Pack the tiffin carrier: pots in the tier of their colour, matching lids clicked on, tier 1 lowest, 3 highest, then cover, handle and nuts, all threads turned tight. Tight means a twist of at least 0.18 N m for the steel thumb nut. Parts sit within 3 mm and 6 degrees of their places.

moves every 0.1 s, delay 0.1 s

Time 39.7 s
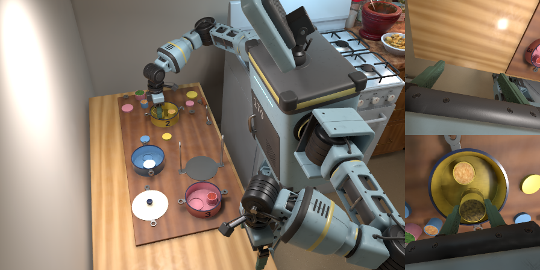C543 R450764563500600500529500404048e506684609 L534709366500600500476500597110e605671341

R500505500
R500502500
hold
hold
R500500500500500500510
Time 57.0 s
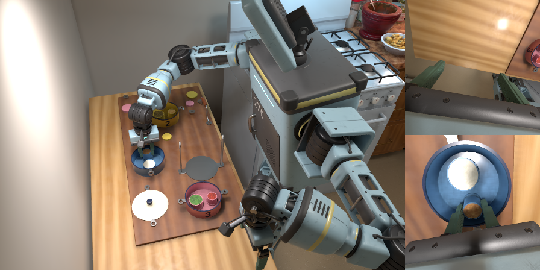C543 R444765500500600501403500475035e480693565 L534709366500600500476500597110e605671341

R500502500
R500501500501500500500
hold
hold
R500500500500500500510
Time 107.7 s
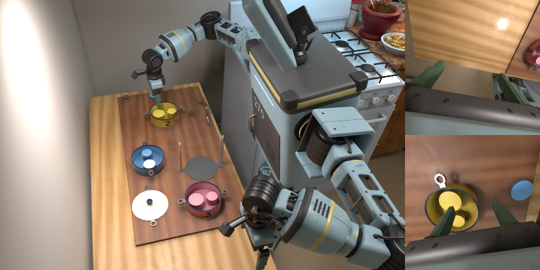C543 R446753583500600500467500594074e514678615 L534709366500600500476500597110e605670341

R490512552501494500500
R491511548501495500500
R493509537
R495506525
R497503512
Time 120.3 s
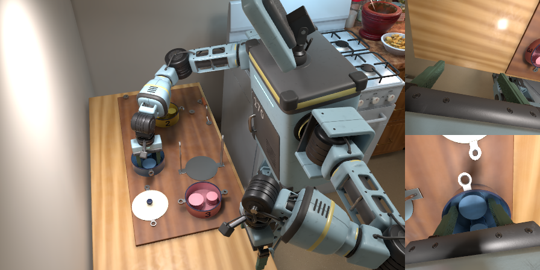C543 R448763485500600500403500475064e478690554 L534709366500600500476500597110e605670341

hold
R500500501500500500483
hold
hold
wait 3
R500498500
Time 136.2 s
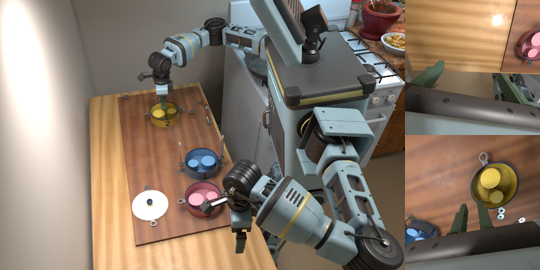C543 R459746549500600500490500599021e515681601 L524709378500600500494500600110e590671340

R500522499
R499510500
hold
hold
hold
R500510500
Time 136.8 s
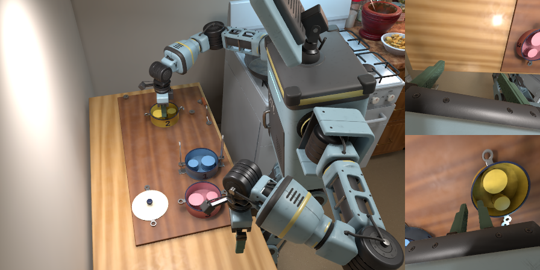C543 R458750549500600500490500600021e515683600 L524709378500600500494500600110e590671340

R500521500
R500527500
R499527500
R500521500
R500514500
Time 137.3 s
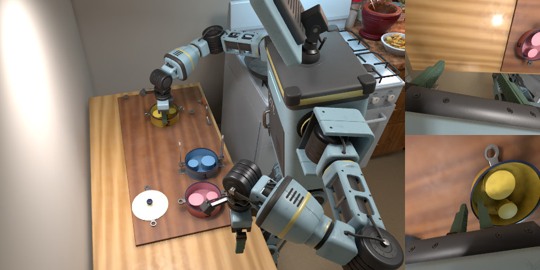C543 R458762549500600500490500600021e514689598 L524709378500600500494500600110e590671340

R500506500500500500500
hold
hold
R500500500500500500479
hold
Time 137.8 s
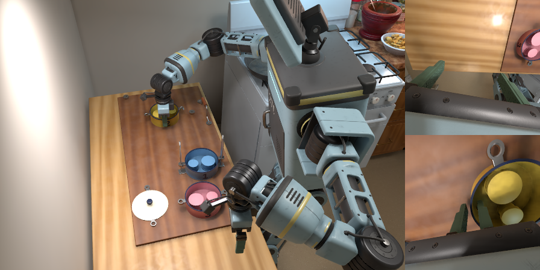C543 R458764549500600501490500600010e514689598 L524709378500600500494500600110e590671340

hold
hold
hold
hold
R499488500
R499473500
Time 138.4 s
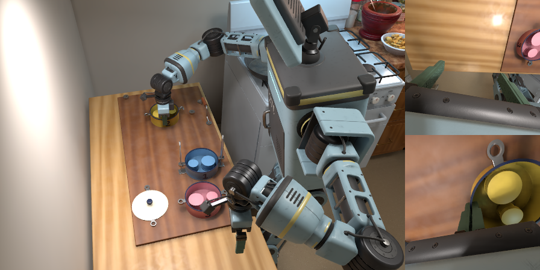C543 R458761549500600500490500600003e514689598 L524709378500600500494500600110e590671340

R499456500e500478506
R501447500e500474506
R501441500e500474505
R502443498501497500500e500476503
R508452490501487500500e499480500
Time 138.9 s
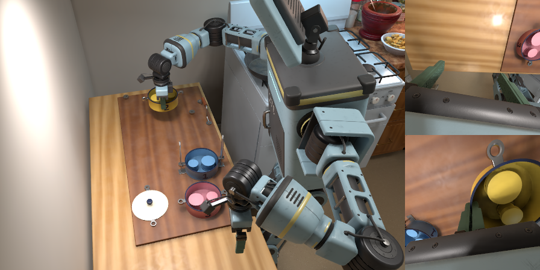C543 R459734548500600500489500599003e515676601 L524709378500600500494500600110e590671340

R515462482500477500500e498484498
R517475479500470500500e497489496
R516485481501467500500
R514491483501467500500
R513493484500467500500
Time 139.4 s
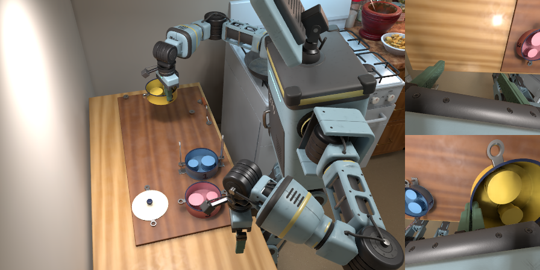C543 R467722538500600500438500579003e514671600 L524709378500600500494500600110e590671340

R513494485500467500500
R513495485501467500500
R513496484501467500500e495496494
R513496484500467500500e496495494
R513495484500466501500e496497494
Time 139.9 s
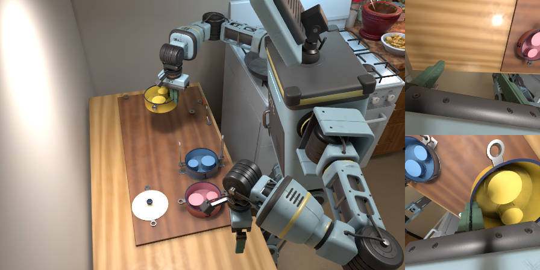C543 R474719530501600500404501527003e512670597 L524709378500600500494500600110e590671340

R513495484500466501500e496498494
R513497484500467500500e495499493
R513495484500467501500e495498493
R513495484500467501500e495498492
R513495485500467501500e495498492
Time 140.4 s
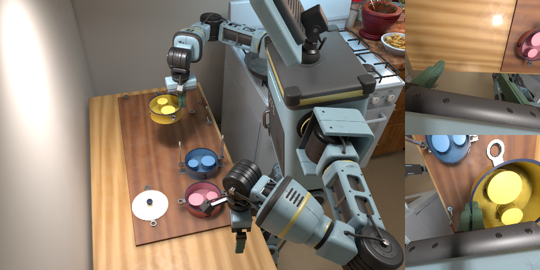C543 R482717521500600500407500463003e509669593 L524709378500600500494500600110e590671340

R513495485500467501500e495498491
R513496484500467500500e494499491
R512495484499467500500e494498490
R513496484499466500500e495498490
R514495484499467501500
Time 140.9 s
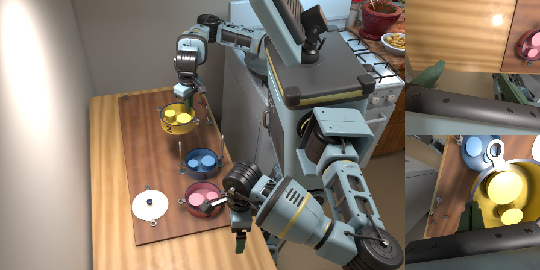C543 R489715513500600500447500415003e506668587 L524709378500600500494500600110e590671340

R515495481500467501500
R519498476500468501500
R522500473499470500500
R518506478499480500500
R512512486499491500500
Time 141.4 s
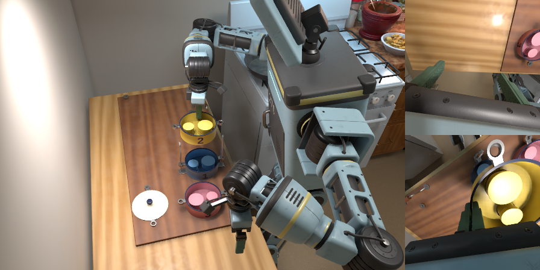C543 R499716500500600500501500400003e502669577 L524709378500600500494500600110e590671340

R506510494
hold
hold
hold
R498508504499500499500
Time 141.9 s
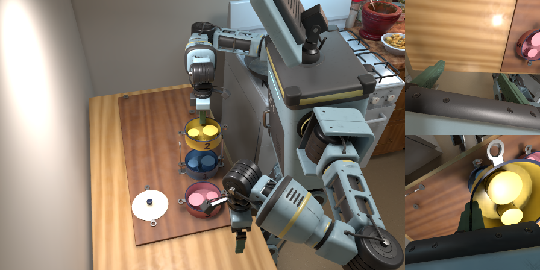C543 R500718499500600500502500400003e501671576 L524709378500600500494500600110e590671340

R496516509
R497521509
R498520505e502508505
R499516502e501505502
R500510500
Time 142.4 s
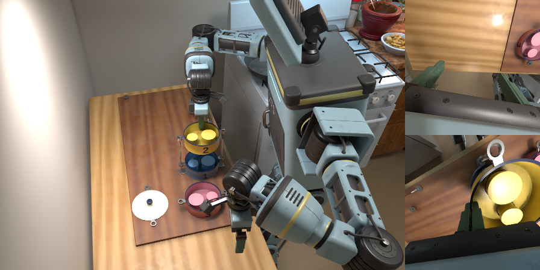C543 R499728502501600500502500400003e502676579 L524709378500600500494500600110e590671340

R500507500
R500509500
R500513500
R500518499
R500523499499499500500
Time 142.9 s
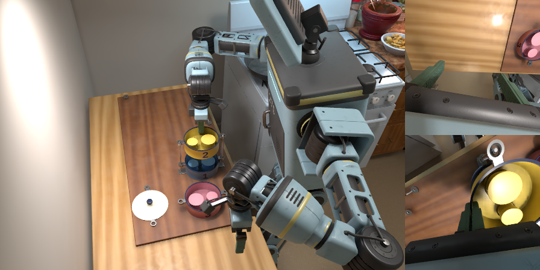C543 R499735502500600500502500400003e503680579 L524709378500600500494500600110e590671340

R501527500
R501529500
R500526499
R500520499
R501512500
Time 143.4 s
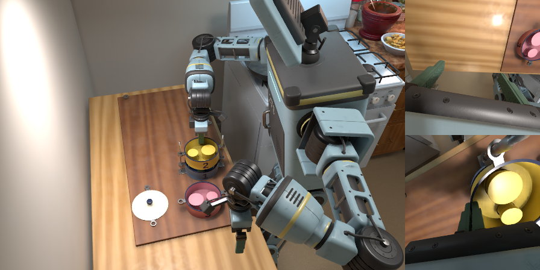C543 R499749502500600500502500400003e504688579 L524709378500600500494500600110e590671340

R501505500
hold
hold
R501501500500500499513 L496505510500500500460
R501499500 L491512522500499500460
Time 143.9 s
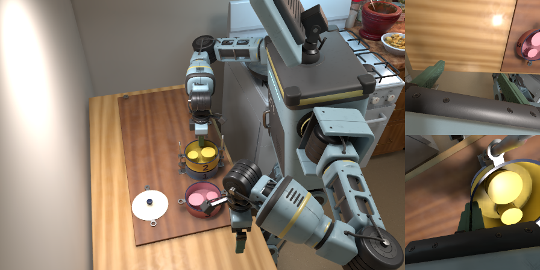C543 R499751502500600499502499400013e504688579 L523710381500600500494500600094e588671340

R500489500 L486519536500496500460
R499475501 L482523546500492500460
R500460506 L480526552500489500460
R501451513e502470512 L480527553500487501462
R505455529501500500500 L480527553500485501500e443505521
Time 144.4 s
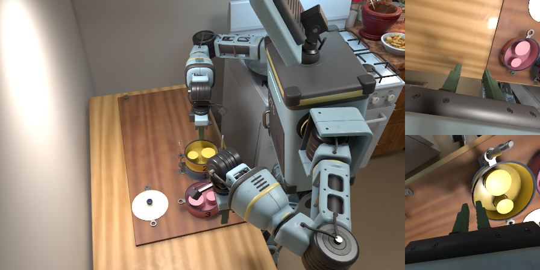C543 R499735505501600499502499400016e504680582 L514722404500600500478500598029e562672345

R508465545 L480527553500484500500
R509477554 L479526553500484500500
R510484559 L479527553500485501500
R511487559 L479527553500485501500
R511487559 L480526552500486501500e457515542
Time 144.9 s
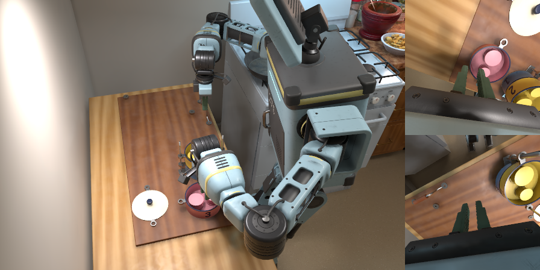C543 R504721537500600499502499400016e522673609 L501739435501600499448501586020e532679362

R510487559 L480526551501488501500e463514544
R510487559 L481525548501492501500
R510487558 L485519538500496501500
R509488558 L490513526
R509488557 L494506512
